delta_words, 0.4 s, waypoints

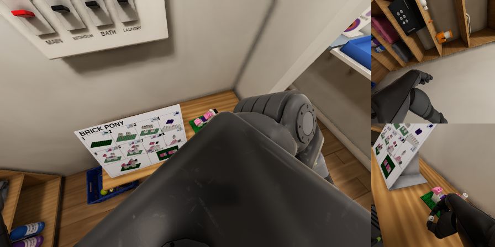R 167 654 297, -22 96 -17, -78 -7 62, 3, tips 15 34 123, 17 59 125, 7 44 63, -10 41 57, -22 41 51. L -634 308 79, -52 -14 84, 81 -40 44, 96, tips 15 12 123, 21 -106 124, 4 -106 125, -13 -107 122, -28 -104 102. Base. Head -44 62. Camera 1437, 0 88 47, 100 0 0

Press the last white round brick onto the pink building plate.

R right 4 up 63 away 19 ccw 19 close 3t502515495i502486495m500501499r500502499l500500500 L right 0 tipaway 0 B500500500 E501500
